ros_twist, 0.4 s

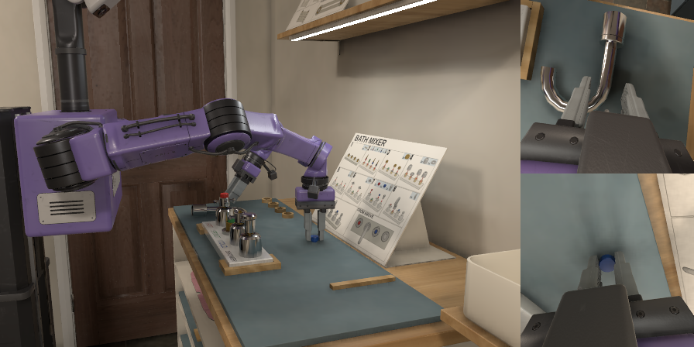R 612 -52 31, 0 0 -100, 98 -19 0, 22. L 448 276 69, -58 -4 -81, -6 100 0, 44. Base. Camera 226 -1140 395, 22 96 -17, 98 -22 -1

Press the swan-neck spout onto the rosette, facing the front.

right_twist: {linear: {x: -0.006, y: -0.002, z: 0.033}, angular: {x: 0.00, y: 0.00, z: 0.00}}
right_gripper: {position: 0.000}
left_twist: {linear: {x: 0.000, y: 0.000, z: 0.000}, angular: {x: 0.00, y: 0.00, z: 0.00}}
left_gripper: {position: 0.044}
cmd_vel: {linear: {x: 0.000, y: 0.000}, angular: {z: 0.000}}
